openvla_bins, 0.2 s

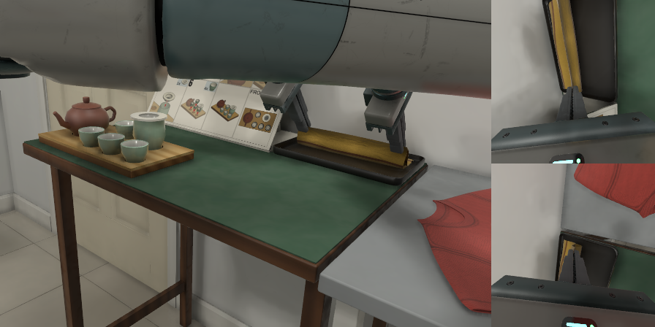R 307 -38 821, 35 56 75, -49 79 -36, 3. L 134 -90 941, 35 56 75, -49 79 -36, 3. Base. Camera 271, 6 -94 -32

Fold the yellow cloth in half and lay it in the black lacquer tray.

119 143 122 127 128 129 10 118 143 121 127 128 129 11 128 128 128
